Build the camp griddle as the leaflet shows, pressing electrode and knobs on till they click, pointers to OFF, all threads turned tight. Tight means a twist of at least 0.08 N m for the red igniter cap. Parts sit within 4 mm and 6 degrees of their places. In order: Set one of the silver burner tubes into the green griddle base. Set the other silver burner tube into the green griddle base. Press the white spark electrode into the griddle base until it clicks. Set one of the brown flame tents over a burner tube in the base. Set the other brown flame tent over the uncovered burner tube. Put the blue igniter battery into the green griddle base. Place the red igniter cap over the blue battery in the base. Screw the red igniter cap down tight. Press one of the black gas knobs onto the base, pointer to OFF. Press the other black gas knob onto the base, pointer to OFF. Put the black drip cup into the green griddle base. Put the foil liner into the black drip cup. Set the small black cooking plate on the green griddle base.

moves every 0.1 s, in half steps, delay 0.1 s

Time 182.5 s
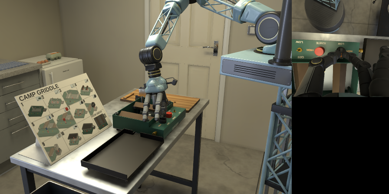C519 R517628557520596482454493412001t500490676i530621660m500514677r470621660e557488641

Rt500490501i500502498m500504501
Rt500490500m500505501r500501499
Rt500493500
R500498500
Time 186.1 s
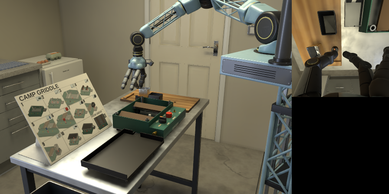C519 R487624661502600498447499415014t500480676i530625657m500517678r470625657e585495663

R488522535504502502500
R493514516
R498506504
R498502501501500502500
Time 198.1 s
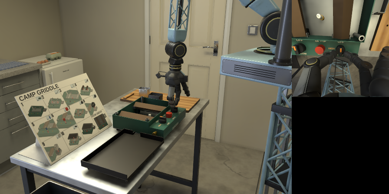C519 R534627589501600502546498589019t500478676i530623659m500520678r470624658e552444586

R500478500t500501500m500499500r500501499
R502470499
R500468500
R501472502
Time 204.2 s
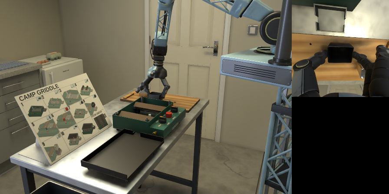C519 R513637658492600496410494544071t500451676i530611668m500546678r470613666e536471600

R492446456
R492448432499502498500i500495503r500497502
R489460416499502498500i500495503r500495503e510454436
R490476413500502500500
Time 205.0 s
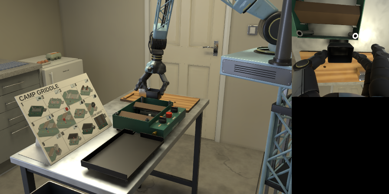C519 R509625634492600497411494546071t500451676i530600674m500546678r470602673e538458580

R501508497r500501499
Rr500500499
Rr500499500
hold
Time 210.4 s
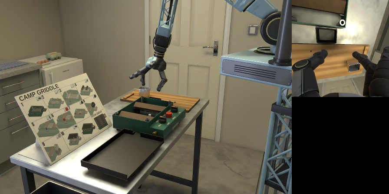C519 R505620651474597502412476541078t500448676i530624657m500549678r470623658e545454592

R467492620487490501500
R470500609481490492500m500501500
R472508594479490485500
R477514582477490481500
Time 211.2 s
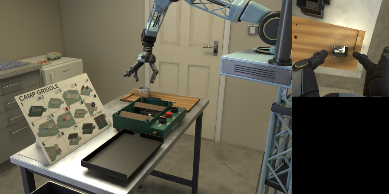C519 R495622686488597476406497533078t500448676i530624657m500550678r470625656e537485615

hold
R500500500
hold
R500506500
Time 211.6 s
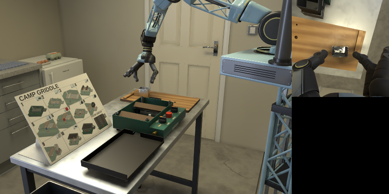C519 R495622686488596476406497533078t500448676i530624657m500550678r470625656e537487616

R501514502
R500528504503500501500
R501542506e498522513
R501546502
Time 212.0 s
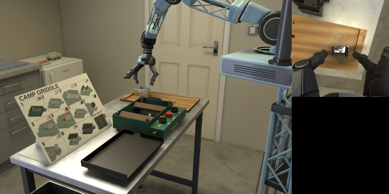C519 R495627687488597477406496533078t500448676i530624657m500550678r470625656e536489616

R501544502
R500534500
R500520500
R503510501
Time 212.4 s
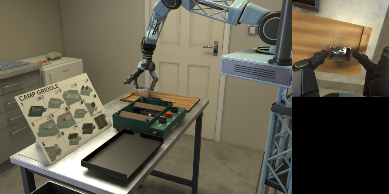C519 R495635687488597477406496533078t500448676i530624657m500550678r470625656e535495619

hold
R500500500
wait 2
R500500500t500504500m500496500
Rt500507500m500493500
Rt500510500m500490500
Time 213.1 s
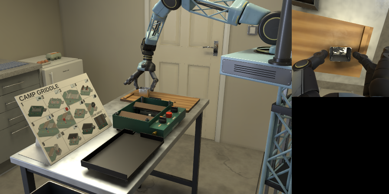C519 R495636687488597477406496533077t500449676i530624657m500549678r470625656e535495619

Rt500503500i500499500m500496500r500498502
Rt500503500i500497502m500496500r500494505
Ri500499500r500499501
Ri500497503m500496499r500496503
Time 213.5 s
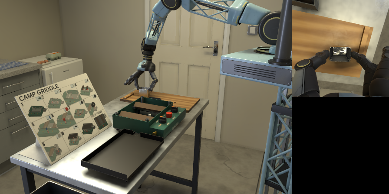C519 R495636687488597477406496533065t500455676i530623658m500543678r470623658e535495619

Rt500503499i500496503m500496499r500495504
R500494500i500496504r500493505
R500488500i500494505r500494504
R503472493t500503500i500495504r500496503
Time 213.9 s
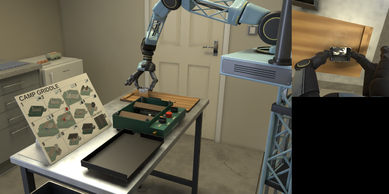C519 R495636687488597477406496533063t500455676i530619662m500541678r470618662e535495619

R506458483500502500500
R510444462500504500500
R519440438500504500500e509420453
R525446413500506500500e511412440
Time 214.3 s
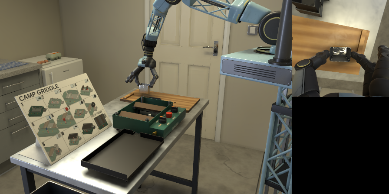C519 R496627683487597478406496535063t500456676i530614665m500541678r470614665e536487614

R531454395499506498500e512414430
R532464385499508498500
R532474383499508498500
R534484386499508498500
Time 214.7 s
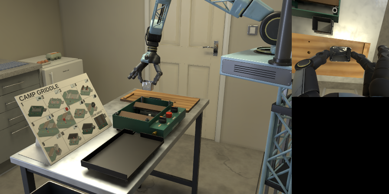C519 R502617662486597479408495540063t500456676i530614665m500542678r470614665e538468600

R531494393497506499500
R526506410497506499500i500499501r500499501
R518518433e503484477
R511520461499502498500e500496493
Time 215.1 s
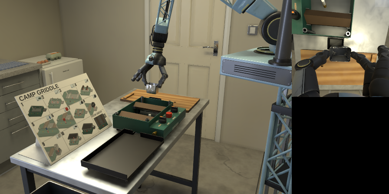C519 R508616639484597479411495545063t500456676i530614666m500542678r470614666e541457588

R506518483
R501512495
hold
R500500500
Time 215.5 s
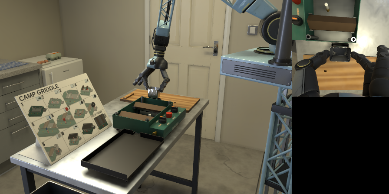C519 R510620634485597479411496546063t500456676i530613666m500542678r470613666e541457587

hold
hold
R500504500
R498508501
R498518501
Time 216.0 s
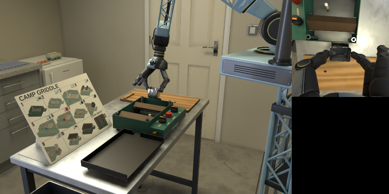C519 R510620634485597479411496546063t500456676i530613666m500542678r470613666e541457587

R498530501
R500538500
R502536499
R503530501
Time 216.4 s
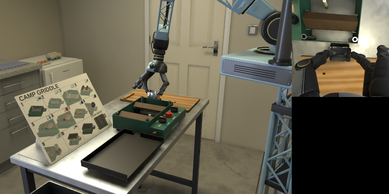C519 R509626634485597479411496546063t500456676i530613666m500542678r470613666e538461589

R501526502500500500500
R500520500
R500512500
R500506500
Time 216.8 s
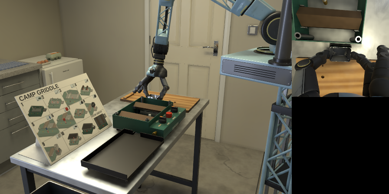C519 R509632634485597479411496545063t500456676i530613666m500542678r470613666e536466591

R500502500
hold
hold
R500498500t500502500m500497500
Rt500501500m500499500
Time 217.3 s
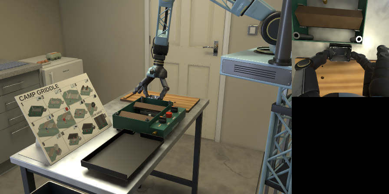C519 R509632634485597479411496545063t500456676i530613666m500542678r470613666e536466591

R500498500t500499500m500501500
hold
Rt500499500m500501500
R500498500t500498500m500501500
R500492500t500496500m500504500
R500484500
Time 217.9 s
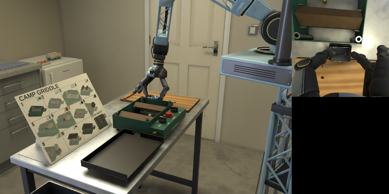C519 R509632634485597479411496545066t500454676i530613666m500543678r470613666e536466591

R502474499i500503498r500503498
R500468500i500507494r500507494
R501468502i500508493r500509493
R503476501i500508494r500508493
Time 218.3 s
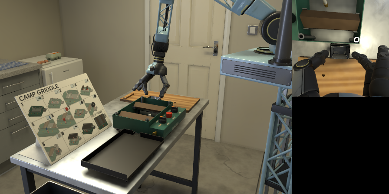C519 R509627634485597479411496545072t500451676i530616664m500546678r470615665e538462589

R500486500i500506495r500506495
hold
R500500500
Ri500501499
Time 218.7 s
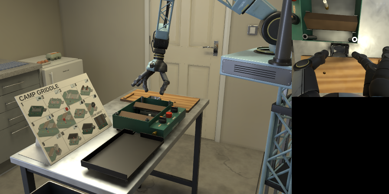C519 R509624634485597479411496545072t500451676i530624658m500547678r470624658e539460588

R501498497
R495488484502500503500
R487476466505502509500
R474460437510504517500e541436475
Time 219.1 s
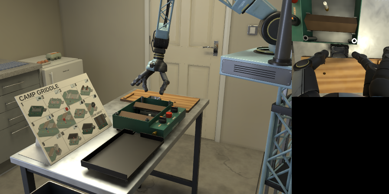C519 R508622632483597480411494545072t500451676i530624657m500547678r470624657e539459587

R465452414514504524500e557422471
R470458418513504522500e554434477
R476470433510504520500e544452492
R475476443508504516500e532464490
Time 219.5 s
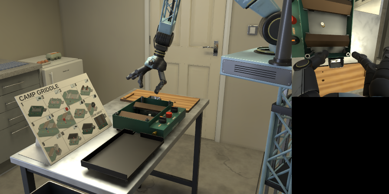C519 R501613616468594490415476547072t500451676i530625657m500547678r470624657e549445581

R479476445508504516500e518474471
R478478441508502516500e505484446
R478482441508502516500e496492428
R478484443508504516500e493494422
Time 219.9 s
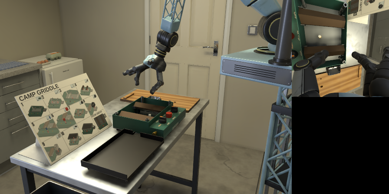C519 R496608604457590496420464547072t500451676i530625657m500547678r470624657e553439575

R476482444509504515500e497494429
R474484441510504517500e497498432
R474488437509504518500e495504429
R473490435510504520500e494508427
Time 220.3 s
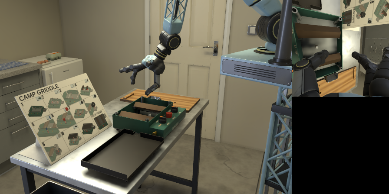C519 R490605591447584503426451546072t500451676i530625657m500547678r470624657e553438560

R477494442509502518500e493512437
R482502455508502514500e488516449
R488504472505502509500e489514462
R495504487
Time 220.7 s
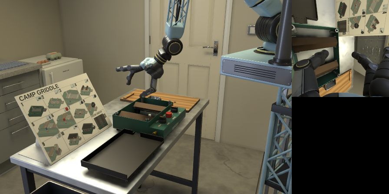C519 R485604580438578510433441544072t500451676i530625657m500547678r470624657e551440546

hold
hold
hold
Rt500493502i500495504m500507502r500496504
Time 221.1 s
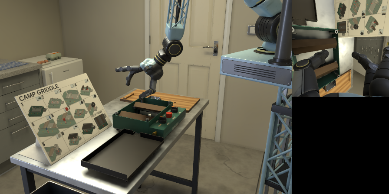C519 R485604579437577510434440544072t500451676i530625657m500547678r470624657e550441544

Rt500479504i500485512m500517503r500485511
Rt500465502i500474517m500532502r500473517
Rt500467500i500471517m500532499r500471517
Rt500473496r500480511
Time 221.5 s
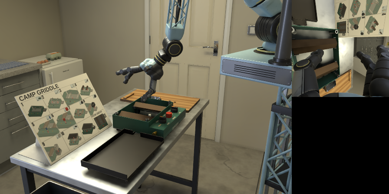C519 R485605579437577510433440544119t500428680i530607670m500570681r470606670e550441544

Rm500515497
hold
hold
R498500492499500498500t500500499i500497500m500499499r500497500
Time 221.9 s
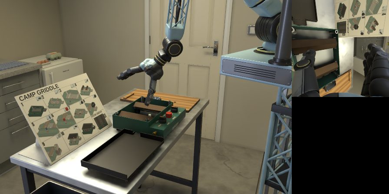C519 R485605579437577510433440544152t500409676i530591678m500590678r470591678e550441544

R492500484497500495500t500505500i500494501m500494500r500494500
R484500470494498490500t500508500i500491500m500491500r500491500
R479500461489498486500t500510500i500490500m500490500r500490500
R477498453487498482500t500511500i500489500m500489500r500490500
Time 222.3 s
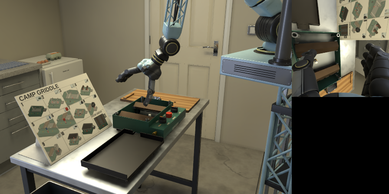C519 R482605574441580507430445546145t500414676i530583678m500582678r470583679e551440545

R476498452488498479500t500509500i500489500m500489500r500490500
R475498450488498479500t500507500i500489500m500489500r500490500
R475498450488496479500t500506500i500489500m500489500r500490500
R477498453487496482500t500506500i500489500m500489500r500490500
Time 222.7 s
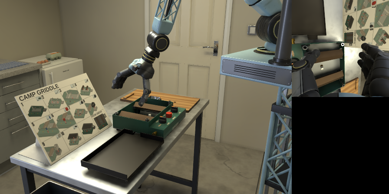C519 R477605563453588499423460549121t500424676i530570678m500569678r470571679e553437554

R480498458488498484500t500507500i500489500m500489500r500490500
R480498458488498484500t500508500i500488500m500488500r500489500
R475498454487496482500t500509499i500488500m500488500r500489499
R474500453487496482500t500509500i500488500m500488500r500489500
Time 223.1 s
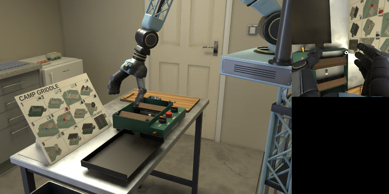C519 R473605554465593491418474551100t500432677i530556678m500555678r470558679e553439570

R473500451487498482500t500510500i500488500m500489500r500489500e479546585
R475502447486498480500t500510500i500488500m500489500r500489500e473552576
R475500450486498480500t500511500i500488500m500488500r500488500
R475502450486496480500t500510500i500488500m500488500r500488500
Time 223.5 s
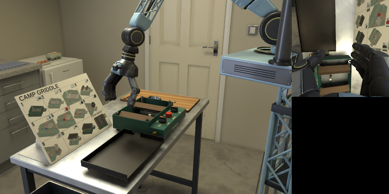C519 R467605543479596482414491551077t500442676i530542678m500542678r470545678e549447587

R474502448486496480500t500510500i500488500m500488500r500488500
R474504448486498480500t500510500i500488500m500488500r500488500
R475504450486498480500t500511500i500488500m500488500r500488500
R475504447486498480500t500512500i500488500m500489500r500488500
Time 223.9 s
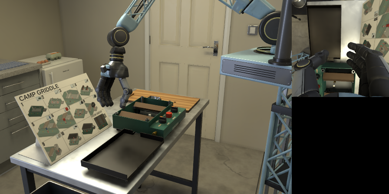C519 R462605532493596472413508549052t500453676i530528678m500528678r470531678e541459594

R476506449487498482500t500512500i500494500m500494500r500489500
R476508452487498482500t500513500i500495500m500496500r500494500
R477510453487498482500t500513500r500496500e463570501
R479512457489498486500t500513500e466566497
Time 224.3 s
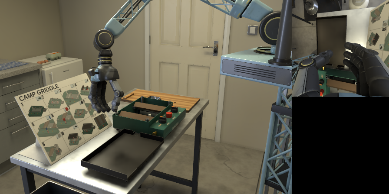C519 R457606521507593463415525546030t500467677i530520678m500520678r470520678e533472595

R483514464491498489500t500502499m500498499r500498499
R487514475494498490500t500502498i500499499r500498499
R494512485t500503500i500500499m500499500r500499500
R496506493497500499500t500503500
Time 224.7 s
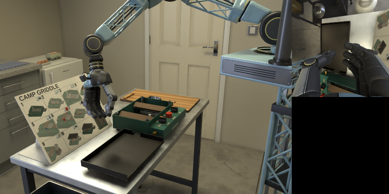C519 R453609514516589458417535543021t500473675i530518678m500518678r470518678e527485593

R501502497t500503500i500499500
Rt500502499i500499500r500499499
Rm500499499
hold
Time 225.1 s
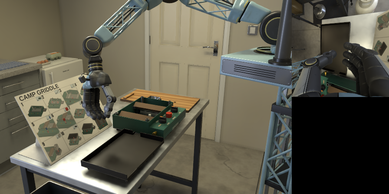C519 R453610513516589457417535543018t500477675i530517677m500518678r470518678e526486593

R502504499502500499500t500501500
R500514500505498497500
R499534498510496494500
R499556498519494489500
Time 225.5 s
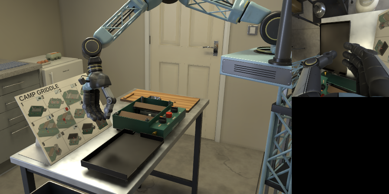C519 R453612513518590459417536543016t500478675i530517677m500517677r470517677e525487591

R500574500525490487500
R499584498528490488500
R499582498523490488500
R500574500518492491500
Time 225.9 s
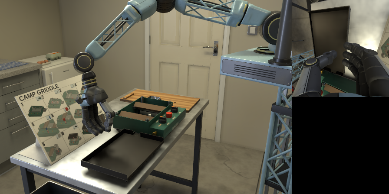C519 R453628513528593476418536544016t500478675i530517677m500517677r470517677e519497577

R501562502511496496500e485552467
R500548500
R501536502
R500526500501500502500
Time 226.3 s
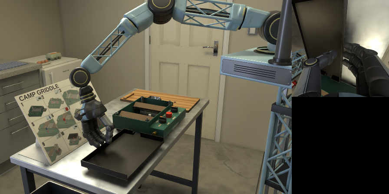C519 R453641514533593483418537544016t500478675i530517677m500517677r470517677e515509569

R500520500
R500514500
R501506502
R501502502
